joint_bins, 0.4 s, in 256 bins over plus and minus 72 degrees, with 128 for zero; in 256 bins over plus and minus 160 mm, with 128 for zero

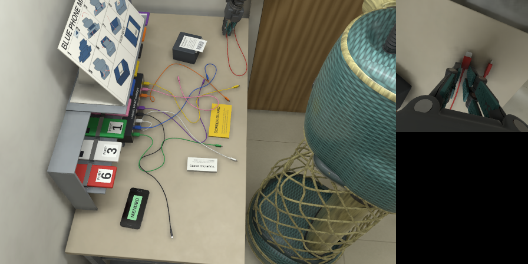R joints 87 58 64 95 -95 -49 91, 765 -377 23, 18 14 -97, -77 -60 -23, 16. Torso joints 811. Base. Camera 58 899 1396, 30 -43 -85, -82 -57 0

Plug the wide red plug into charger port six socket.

131 119 125 122 133 112 129 33 128 128 128 128
